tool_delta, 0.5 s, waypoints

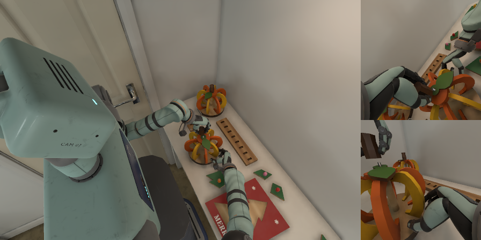R 87 896 434, -61 63 48, 62 0 78, 27, tips 13 12 104, 13 67 105, 6 37 62. L 25 759 490, 0 100 0, -97 0 -26, 20, tips 13 -22 105, 20 -54 106, 6 -55 105. Base. Camera 936, -8 80 59, 100 10 0

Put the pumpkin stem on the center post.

R490500512497502501499t500500500i500500500m500500499 L511495501500501501485t502482495i498511497m500508497 B500500500
